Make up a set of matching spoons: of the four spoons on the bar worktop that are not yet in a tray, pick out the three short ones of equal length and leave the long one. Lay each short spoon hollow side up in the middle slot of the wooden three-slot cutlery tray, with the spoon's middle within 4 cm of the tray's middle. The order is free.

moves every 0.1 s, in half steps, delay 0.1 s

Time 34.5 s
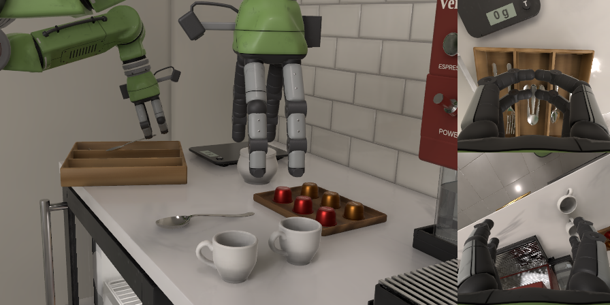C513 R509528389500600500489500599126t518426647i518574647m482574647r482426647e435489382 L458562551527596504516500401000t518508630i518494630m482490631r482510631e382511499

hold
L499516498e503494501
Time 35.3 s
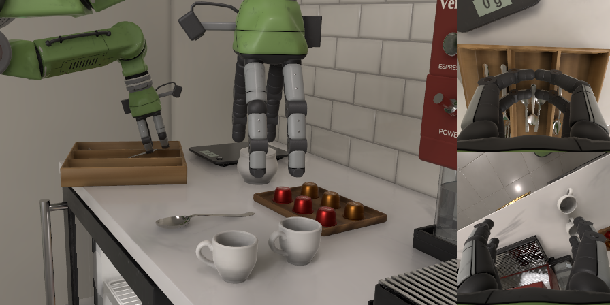C513 R509529389500600500489500599126t518426647i518574647m482574647r482426647e435489382 L458571551526596505517500401000t518508630i518494630m482490631r482510631e382513499

hold
L497498499
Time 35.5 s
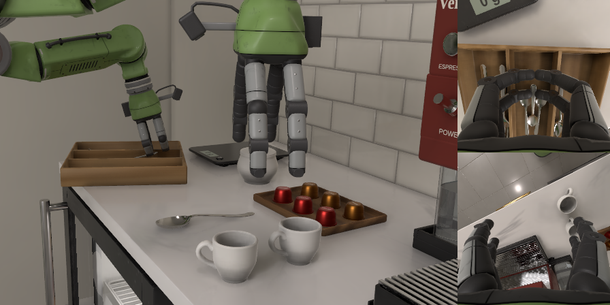C513 R509529389500600500489500599126t518426647i518574647m482574647r482426647e435489382 L458572551526596504516500401000t518508630i518494630m482490631r482510631e382513499

hold
Li500501499r500497498
Lt500501500i500499500m500501499r500499499
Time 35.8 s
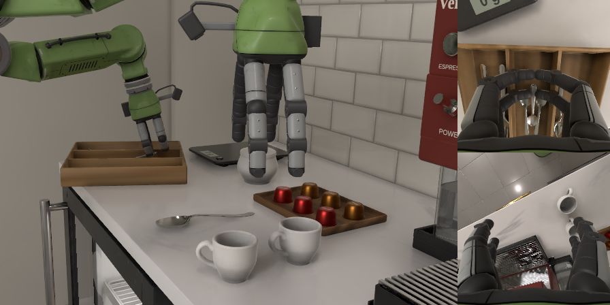C513 R509528388500600500489500599126t518426647i518574647m482574647r482426647e435489382 L458572551526596504516500401000t518508630i518494630m482490631r482510631e382513499

Lt500505500i500494500m500497499r500503499
Lt500508501i500491501m500494500r500506500
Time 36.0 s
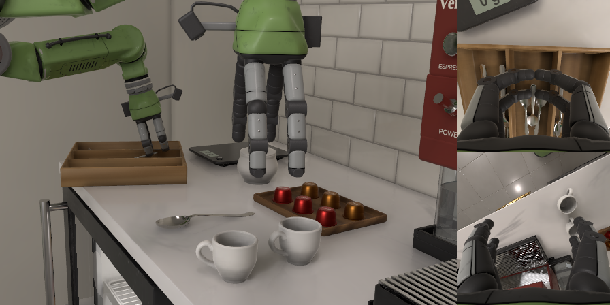C513 R509529389500600500489500599126t518426647i518574647m482574647r482426647e435489382 L458572551526596504516500401000t518508630i518494630m482490631r482510631e382513499

Lt500507500i500491500m500494500
Lt500504500
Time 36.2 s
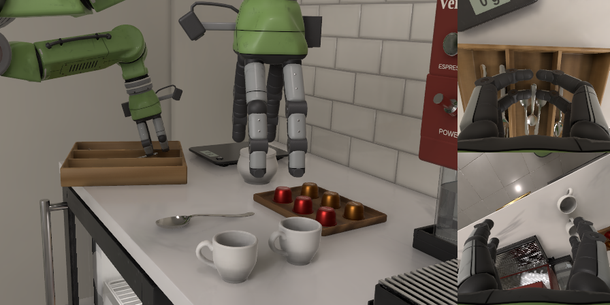C513 R509529389500600500489500599126t518426647i518574647m482574647r482426647e435489382 L458572551526596504516500401007t518512630i518490630m482488630r482512630e382513499

hold
Li500499500
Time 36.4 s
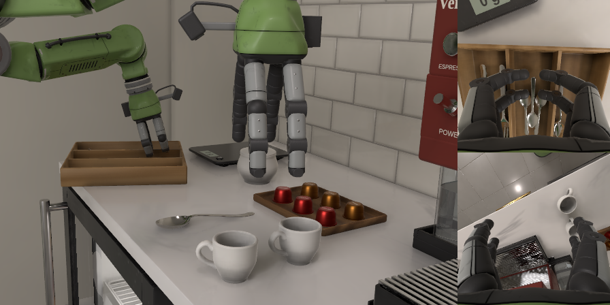C513 R509528389500600500489500599126t518426647i518574647m482574647r482426647e435489382 L458572551526596504516500401015t518516630i518485630m482485630r482515631e382513499

L497496499
L497486499
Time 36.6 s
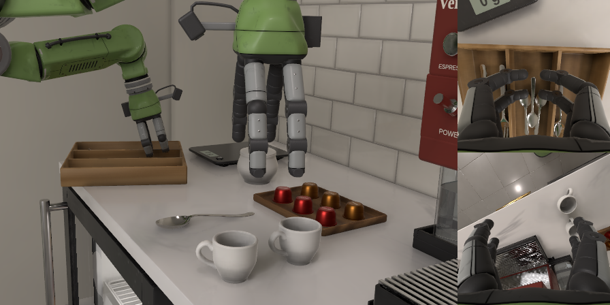C513 R509529389500600500489500599126t518426647i518574647m482574647r482426647e435489382 L458572551526596504516500401016t518516630i518484630m482484630r482516631e382513499

L497470499
L496450499
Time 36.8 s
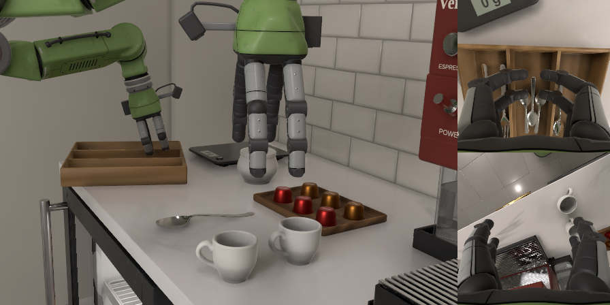C513 R509529389500600500489500599126t518426647i518574647m482574647r482426647e435489382 L458571551526596505516500401016t518516630i518484630m482484630r482516631e382513499

L492432496
L480422490
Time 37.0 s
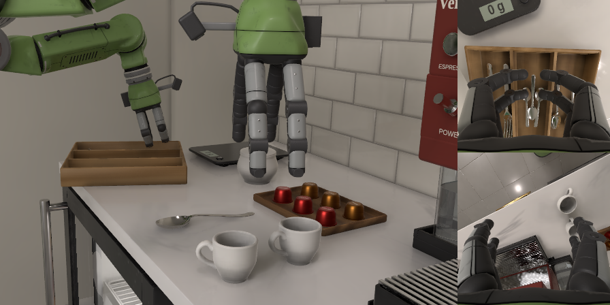C513 R509529389500600500489500599126t518426647i518574647m482574647r482426647e435489382 L458565551526596505516500401016t518516630i518484630m482484630r482516631e382511499

L470418484
L462426480e484484488
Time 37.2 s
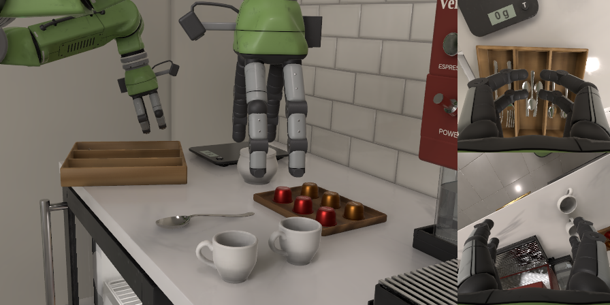C513 R509529389500600500489500599126t518426647i518574647m482574647r482426647e435489382 L456557550527596505516500401016t518516630i518484630m482484630r482516631e381509498

L462436480e482488489
L467456483e487492492
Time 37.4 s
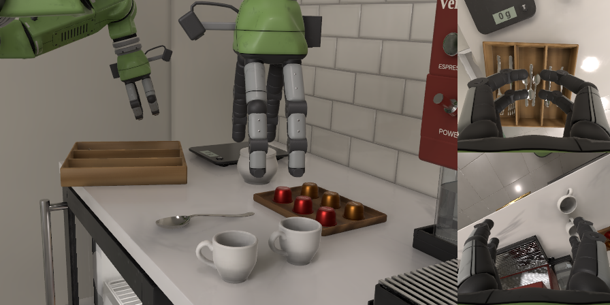C513 R509528388500600500489500599126t518426647i518574647m482574647r482426647e435489382 L452549547527596505516501401016t518516630i518484630m482484630r482516631e378507497

L477470486
L487486493
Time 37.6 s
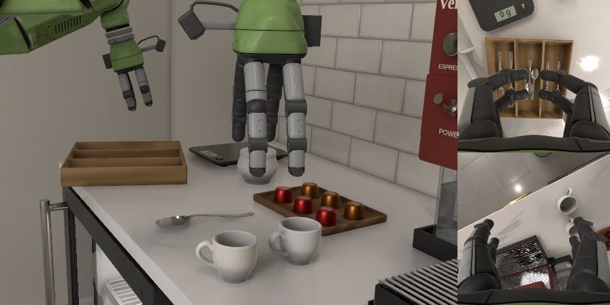C513 R509528388500600500489500599126t518426647i518574647m482574647r482426647e435488382 L449545546527596505516501401016t518516630i518484630m482484630r482516631e376506495

hold
L497498499
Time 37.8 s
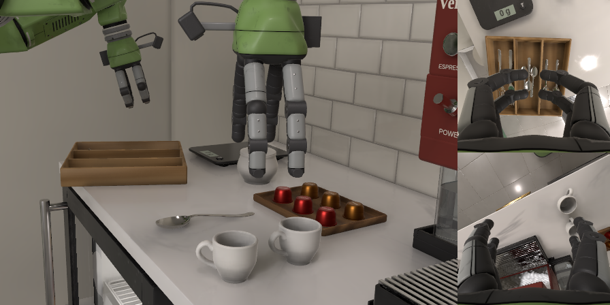C513 R509529388500600500489500599126t518426647i518574647m482574647r482426647e435489382 L449544545526596505516500401016t518516630i518484630m482484630r482516631e375506495

L497498499
hold
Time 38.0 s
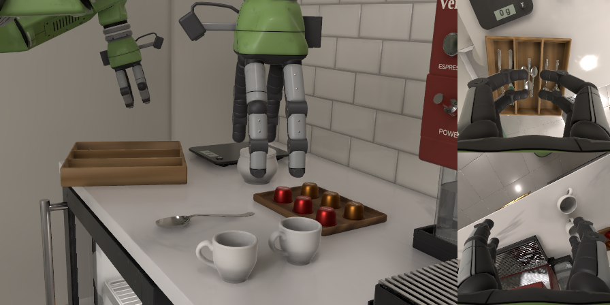C513 R509529389500600500489500599126t518426647i518574647m482574647r482426647e435489382 L449544545526596505516500401016t518516630i518484630m482484630r482516631e376506495

hold
hold
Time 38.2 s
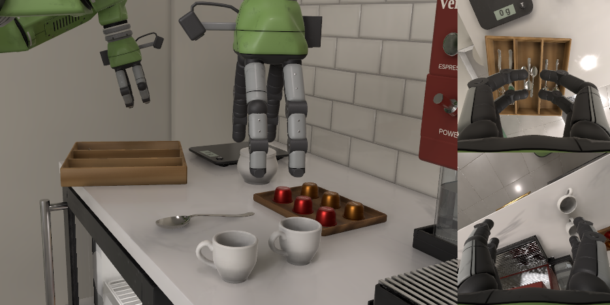C513 R509529389500600500489500599126t518426647i518574647m482574647r482426647e435489382 L449544545526596504516500401016t518516630i518484630m482484630r482516631e376506495

hold
hold
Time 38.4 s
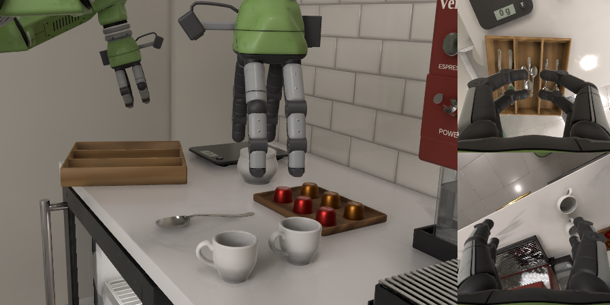C513 R509528388500600500489500599126t518426647i518574647m482574647r482426647e435489382 L449544545526596504516500401016t518516630i518484630m482484630r482516631e376506495

hold
hold
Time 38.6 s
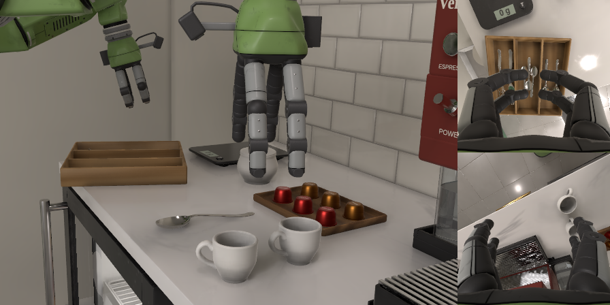C513 R509529389500600500489500599126t518426647i518574647m482574647r482426647e435489382 L449544545526596504516500401016t518516630i518484630m482484630r482516631e376506495

done
